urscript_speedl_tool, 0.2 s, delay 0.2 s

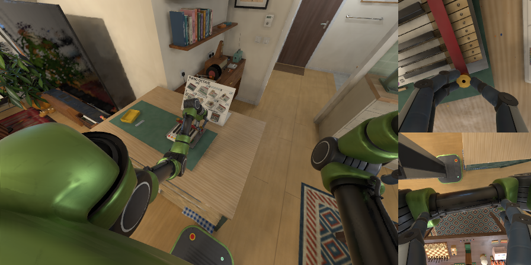R 297 216 21, 0 100 0, 50 0 87, 126, tips 0 -75 146, 12 74 147, -12 74 147. L 15 685 666, 0 100 0, 81 0 59, 16, tips 0 18 144, 12 -16 146, -12 -15 146. Base. Head 30 48. Camera 1663, 0 75 67, 100 0 0

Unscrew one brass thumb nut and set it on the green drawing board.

speedl(in_tool([0.000, 0.000, 0.000, 0.00, 0.00, 0.00]), a=5) # right
rq_move(0) # right
set_thumb([0.000, 0.000, 0.000]) # right
set_index([0.000, 0.000, 0.000]) # right
set_middle([0.000, 0.000, 0.000]) # right
speedl(in_tool([0.000, 0.000, 0.000, 0.00, 0.00, 0.00]), a=5) # left
rq_move(253) # left
set_thumb([0.000, 0.000, 0.000]) # left
set_index([0.000, 0.000, 0.000]) # left
set_middle([0.000, 0.000, 0.000]) # left
set_base([0.000, 0.000, 0.00])
set_head([0.00, 0.00])
